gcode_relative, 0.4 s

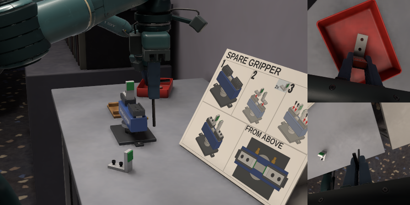R 390 -362 271, 1 0 -100, -17 -99 0, 5. L 622 474 40, 30 17 -94, 49 -87 0, 23. Base. Camera 144 -1207 541, 27 91 -31, 96 -28 0

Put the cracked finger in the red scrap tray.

T1 G91 G1 X0.0 Y0.0 Z0.0 A0.0 B0.0 C0.0 S0.0
T2 G91 G1 X-0.1 Y-0.1 Z-3.5 A0.0 B0.0 C0.0 S0.0
